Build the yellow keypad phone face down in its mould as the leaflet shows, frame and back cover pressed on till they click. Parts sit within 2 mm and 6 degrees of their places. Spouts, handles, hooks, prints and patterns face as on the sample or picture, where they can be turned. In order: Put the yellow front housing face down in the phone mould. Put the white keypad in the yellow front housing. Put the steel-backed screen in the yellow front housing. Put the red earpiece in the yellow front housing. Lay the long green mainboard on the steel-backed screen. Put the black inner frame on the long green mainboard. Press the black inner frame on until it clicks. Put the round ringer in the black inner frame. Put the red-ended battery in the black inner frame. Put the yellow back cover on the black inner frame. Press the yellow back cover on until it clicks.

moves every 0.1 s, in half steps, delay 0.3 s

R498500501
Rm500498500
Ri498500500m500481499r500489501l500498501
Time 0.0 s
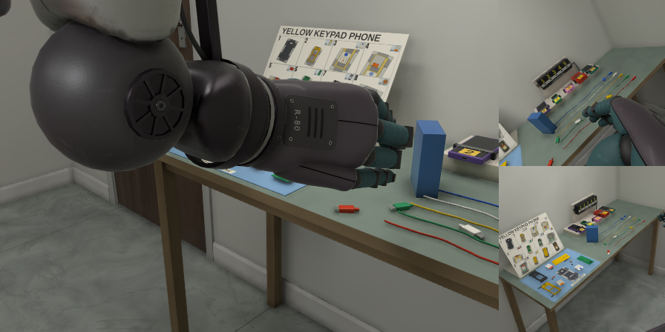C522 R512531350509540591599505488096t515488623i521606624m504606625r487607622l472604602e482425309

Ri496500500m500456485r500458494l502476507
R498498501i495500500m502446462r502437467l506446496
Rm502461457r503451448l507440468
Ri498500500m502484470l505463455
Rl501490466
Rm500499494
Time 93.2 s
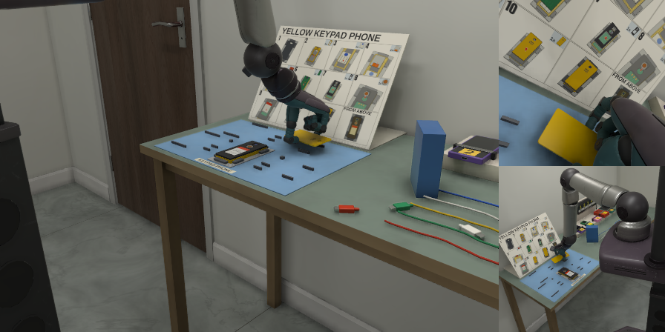C522 R528586501505600501585495552028t516517607i516577607m507544564r490542557l478541552e488450472

R438496482499416506500
R442498484502420506500e554516357
R452500484501432504500e545526362
R462500486501446504500e535536372
R469498489500454503500e525538385
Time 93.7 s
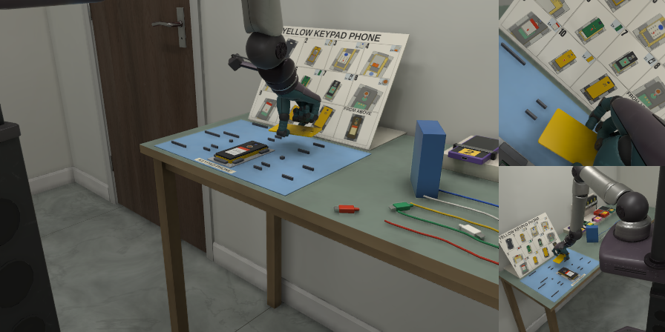C522 R518582499502600502552497585028t516518607i516577608m507544564r490542557l478541552e498446450

R470498490500456503500e515528421
R470498490500454500500e501502489
R464500490498448501500
R456500489497442502500
R446498486495432504500
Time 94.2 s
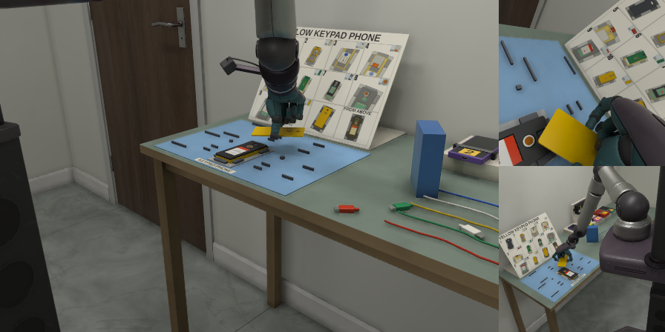C522 R510582496498600502516498599028t516518607i516577608m507544564r490542557l478541552e503451431

R441498482495422504500
R437498480495416504500e471494593
R438500482495416504500e471500583
R447504483495428504500e474506568
R456512486497442502500e479514554
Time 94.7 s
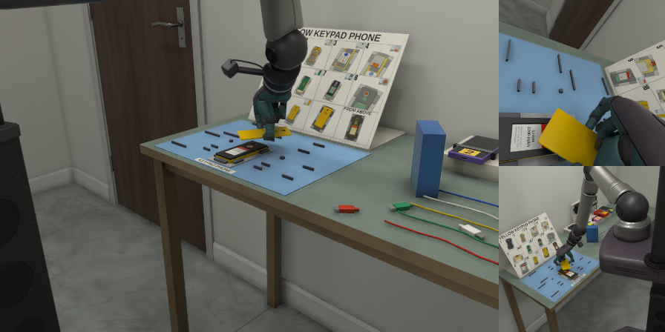C522 R502582494497600499476500597028t516518607i516577608m507544564r490542557l478541552e499446447

R473522491497462500500e488524534
R484528495e495526519
R493526498498492501500
R496520498
hold
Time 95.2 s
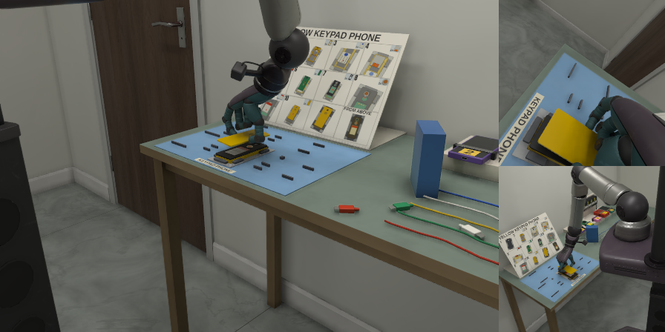C522 R492584491497600495432502573028t516518607i516577608m507544564r490542557l478541552e494449461

R497504500
hold
hold
hold
R500498500498500494500
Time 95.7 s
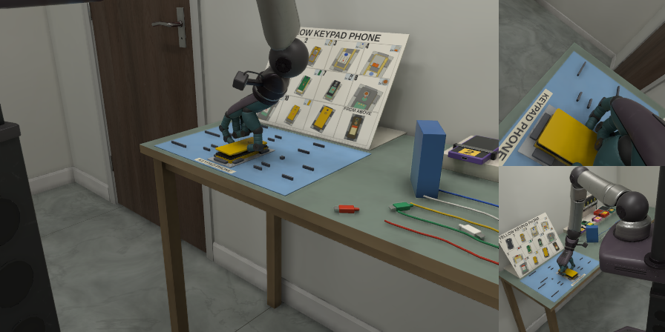C522 R491587491496600494431502572028t516518607i516577608m507544564r490542557l478541552e494452462

R498498501497500490500
R497498500497500490500
Rt500503499i501497499
Rt500501500i500499500
Rt500499500i500501500
Rt499498500i499502501
Rt500498500
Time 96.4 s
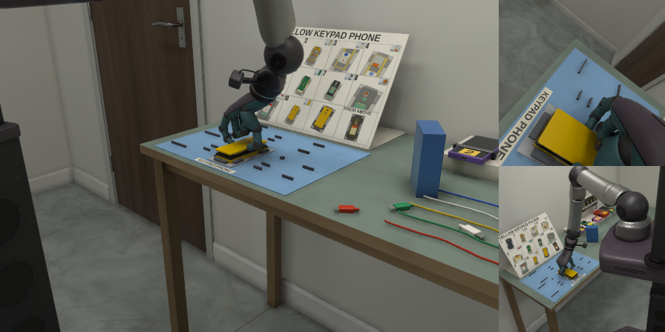C522 R491587491501600493431506572028t516518607i516577608m507544564r490542557l478541552e493450462

hold
R499498498t500499501m500499503r500500502l500500502
R499492498i500499499m500499506r500498503l500499504
R499488498t501504499i501494499m500500509r500498508l501498507
R500488500i502490499
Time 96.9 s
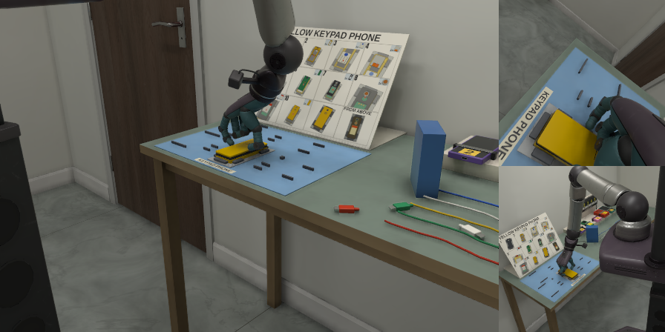C522 R491587491501600493431506572031t516516607i516579609m507544564r490542557l478541552e493450462

R500492500i501495500
R500494500503500500500t500504500i500496500
R500496500506500501500t500504500i500498500
R501498502508500501500
R501500502508500501500t500502500
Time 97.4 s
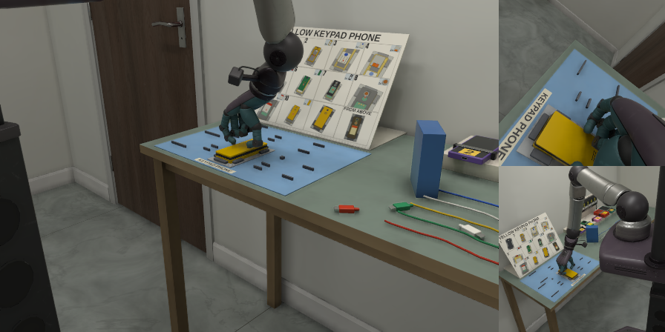C522 R491586491501600493431506572023t517519606i517571608m507544574r490540566l479539559e493448462

R500500503508500501500t500500499i500498499
R500500503508500501500t500502499i500496499m500500498r500501498l500500498
Rt501500500i500499500m500499500r500501500l500499500
Rt501501501i500502501r500500501l500500501
R499498498
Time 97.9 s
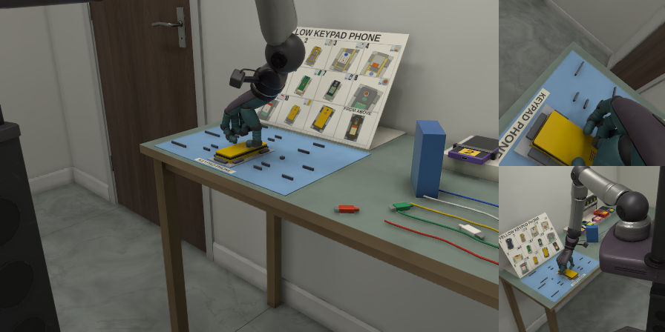C522 R491586492501600497431502572018t516523606i517569608m507544574r490540566l479539559e495449460

Rt500501500
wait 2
R499504498
R499508498
R499514498
R497518500500502500500
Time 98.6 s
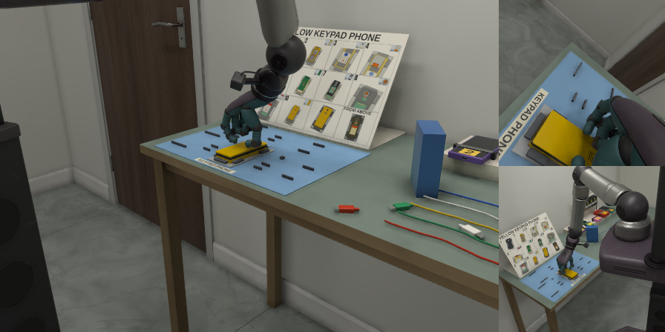C522 R491586492500600500431500572016t517525606i517569608m507543574r490540566l478539560e496450458

R497520500
R499522498500504500500
R499526498
R499530498
Ri499501502
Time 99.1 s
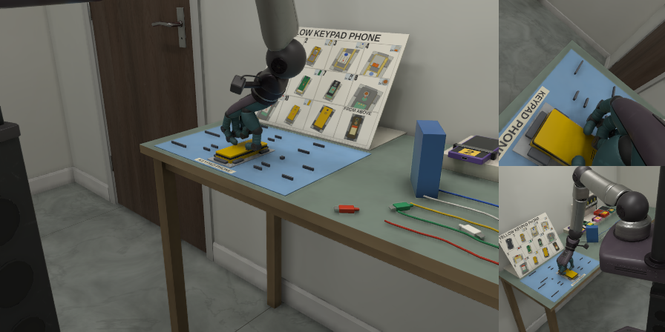C522 R491588492500600500431500573016t517525606i518569606m507543574r490540566l478539560e496452458

R499526498t500502501i499498501r500500499l501500499e505524491
R499512498t500506500i500494500m500500497r500500497l501500497e504510492
R497498500t501510499i501490499
R499486498t501511499i501490499m500500497r500500497l501500497
R499478498t501506500m500500497r500500497
